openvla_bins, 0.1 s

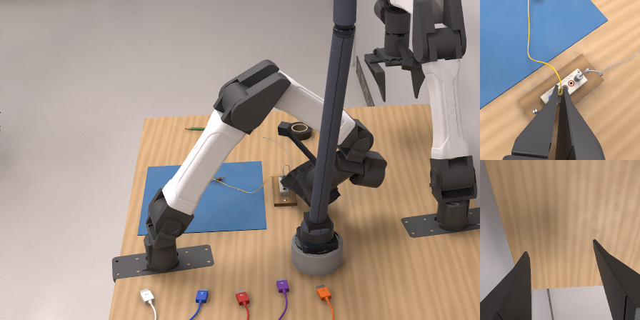R 376 -152 1878, 4 88 48, -99 11 -10, 75. L 100 45 1749, -44 39 81, 72 -38 58, 6. Camera 993, -5 -85 -52

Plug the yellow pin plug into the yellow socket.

128 128 128 128 128 128 255 128 128 128 127 128 128 72
